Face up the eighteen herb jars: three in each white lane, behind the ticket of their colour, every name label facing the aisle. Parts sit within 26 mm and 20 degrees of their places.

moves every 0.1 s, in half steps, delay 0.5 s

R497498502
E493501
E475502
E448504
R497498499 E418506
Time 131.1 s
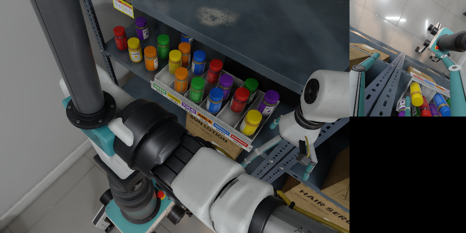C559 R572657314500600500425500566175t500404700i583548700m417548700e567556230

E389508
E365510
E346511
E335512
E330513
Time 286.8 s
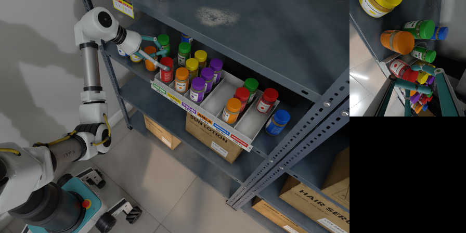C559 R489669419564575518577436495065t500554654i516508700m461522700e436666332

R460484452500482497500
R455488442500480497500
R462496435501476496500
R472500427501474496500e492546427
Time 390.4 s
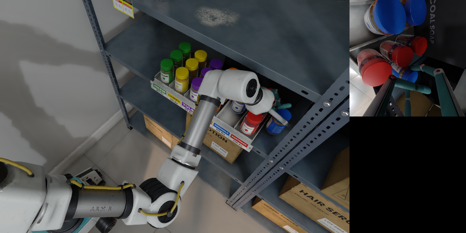C559 R589671358565574518576435495065t500554654i515508700m460523700e489656282

hold
R493496493499508499500
R487498485500518497500
R477498478501526496500
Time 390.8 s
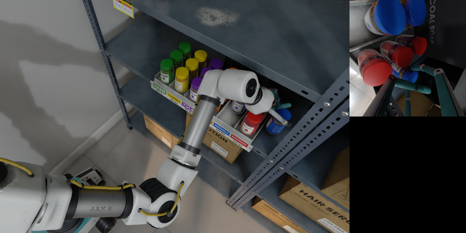C559 R589670358565574518576435495065t500554654i515508700m460523700e489656282

R471498473500530494500
R463494466500530494500
R459496459500526494500e484520488
R451496450
R448494441500506497500
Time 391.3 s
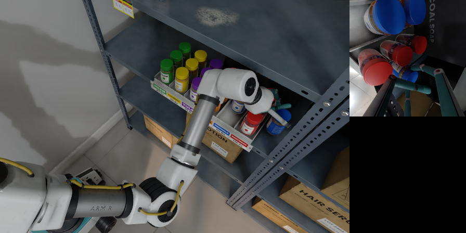C559 R588671357566574514575435490065t500554654i515508700m460523700e487657283

R442492430500490497500
R439490425499476499500
R433488425499460499500e469516362
R428486436500448500500e467504353
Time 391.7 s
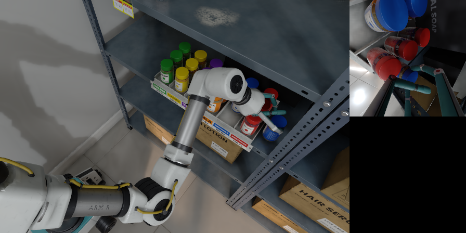C559 R582671350570572503570433478065t500554654i515508700m460523700e484661281

R422484463500436500500
R416480490499426501500
R413478517499420501500
R416476534499416501500
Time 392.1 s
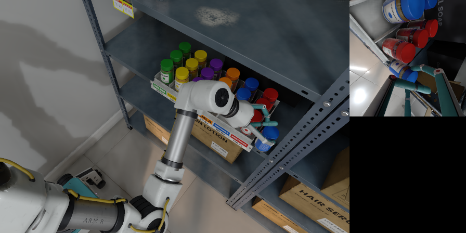C559 R573670338570571508571432483065t500554654i515508700m460523700e479666264

R424476547499414501500
R437476556499414501500
R456480563497416503500
R477482566497418503500
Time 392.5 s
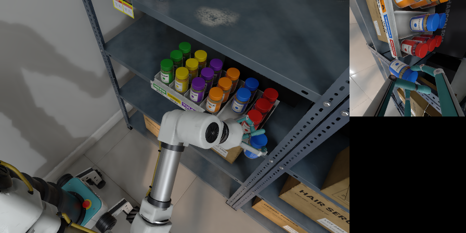C559 R559668334562571534572432511065t500554654i515508700m460523700e473664242

R502488565496422502500e575434528
R524492563499428501500
R542502558499436501500
R553510552499442501500
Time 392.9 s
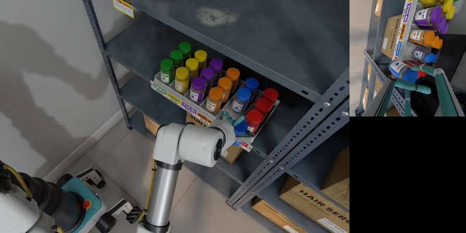C559 R545665344537572559558433546065t500554654i515508700m460523700e478656233

R548522542499452499500
R537530531499460499500
R516536518500474497500
R503532506500484497500
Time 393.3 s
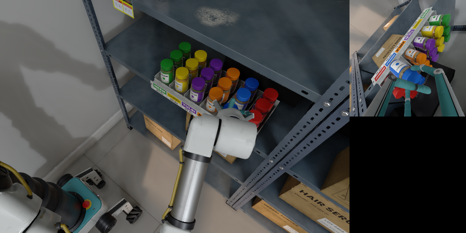C559 R544664356506574567532434569065t500554654i515508700m460523700e491645240

R493520499
R494506497
hold
hold
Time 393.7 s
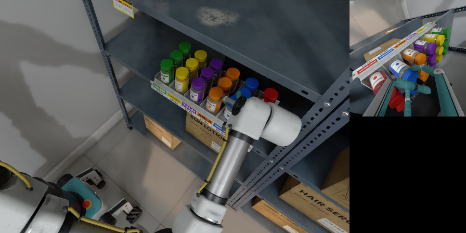C559 R551668363486574566511435575065t500554654i515508700m460523700e498641254

Ri506504500m489506500
Ri505503499
Rm489506500
Ri507503499m491505499
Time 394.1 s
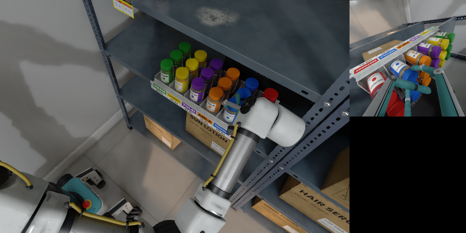C559 R551672363484574565507435576065t500554654i515508700m460523700e498642254

Ri506504500m497502499
Ri505503501m500501500
Rm502499500
hold
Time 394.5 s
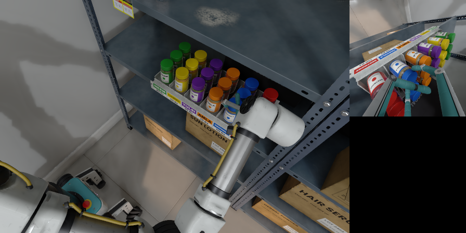C559 R551672363484574565507435576075t500554654i519511699m451528700e498642254

hold
R497486483500508500500
R494476465500518500500
R485466443500528500500
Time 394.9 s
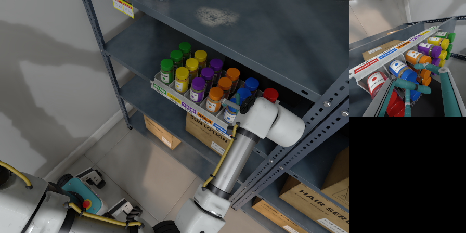C559 R551672363484574565507435576083t500554654i525515700m447530699e498642254

R473466429501536501500
R459468418500540500500e450504389
R450472410500544500500e433514389
R443476406500546500500e421528400
R441480407500546500500e412540416
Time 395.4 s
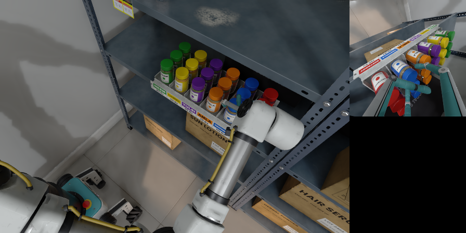C559 R551669358490574566514435575083t500554654i525515700m447530699e496641247

R444486410499544501500
R449488417499540501500
R458492431499534501500
R467494447500526500500
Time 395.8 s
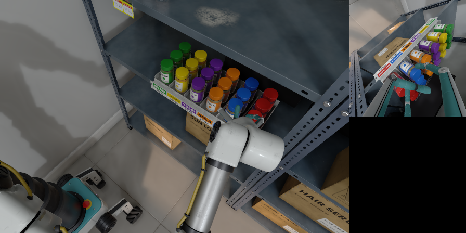C559 R545664344507574567532435569083t500554654i525515700m447530699e485643228

R479496470500516500500
hold
hold
hold
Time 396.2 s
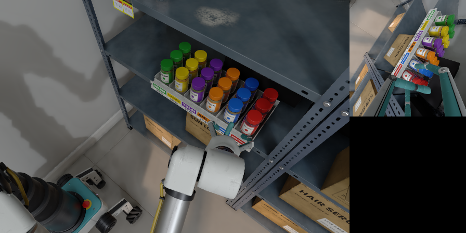C559 R537663329523574563549435558083t500554654i525515700m447530699e470651218

hold
hold
hold
R497498500
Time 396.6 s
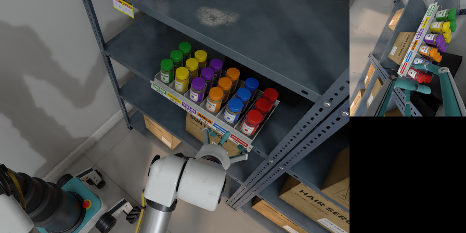C559 R535662325528574561553435555083t500554654i525515700m447530699e466653217

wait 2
R494498497t500444539m528484500
R491498492t500420543i505503499m523487500
R487498488t500424534i509505500m512493500
R485498486t500450510i513508500m493504500
R485498486t500470503i515509500m487508500
R485496486t500476500i516509500m485509500
R487496488t500481500i516509500m485509500
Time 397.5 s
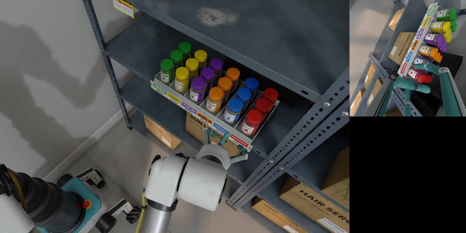C559 R535663325527574561553435555053t500524680i525515700m461522700e465653216

R487496488t500483500i515509500m485509500
R487498488t500483500i515509500m485509500
R487498488t500483500i515509500m485509500
R490498490t500483500i515508500m485509500
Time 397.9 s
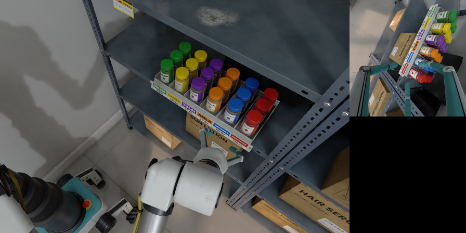C559 R533663322528574561553435555082t500452700i541524700m459524700e463654215

Rt500483500i515508500m485509500
Rt500484500i515508500m485508500
Rt500489500
hold
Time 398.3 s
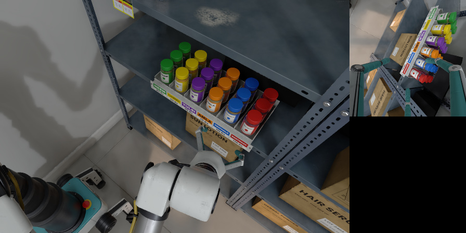C559 R531663320528574561553435555128t500429700i561535700m439535700e460655214

Ri501501500m499501500
hold
hold
hold
